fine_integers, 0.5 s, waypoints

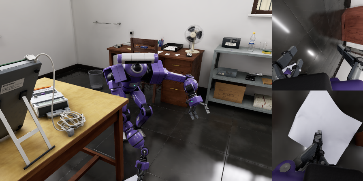R 684 -104 34, 47 -33 -82, -73 -67 -15, 0. L 652 422 559, 69 13 -71, 65 33 69, 128. Camera 1815 -474 1376, -88 26 -40, 28 96 1
68424,-10405,3366,26331,-12259,8989,0,65183,42170,55898,13853,20696,7161,12800

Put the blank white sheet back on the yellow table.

62984,-3365,2809,27873,-11874,8117,0,65207,42177,55866,13852,20702,7162,12800
